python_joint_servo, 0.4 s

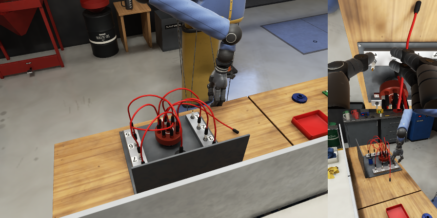R joints 105 43 -121 104 -74 1 153, 748 -338 173, 0 -14 -99, 100 -6 1, 30, tips 0 -27 177, 15 25 178, -15 26 178. Torso joints 836. Base. Camera 1608 -846 1003, -71 20 -67, 30 95 -4
arm.servo_j([1.831, 0.743, -2.118, 1.814, -1.289, 0.019, 2.668])
arm.gripper.move(0.030)
arm.move_thumb(0.000, -0.027, 0.177)
arm.move_index(0.015, 0.025, 0.178)
arm.move_middle(-0.015, 0.026, 0.178)
torso.move(0.836)
base.move(0.000, 0.000, 0.000)

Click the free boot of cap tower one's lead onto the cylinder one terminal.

arm.servo_j([1.742, 0.518, -2.103, 1.564, -1.322, 0.078, 2.797])
arm.move_thumb(0.000, -0.028, 0.177)
arm.move_middle(-0.015, 0.025, 0.177)
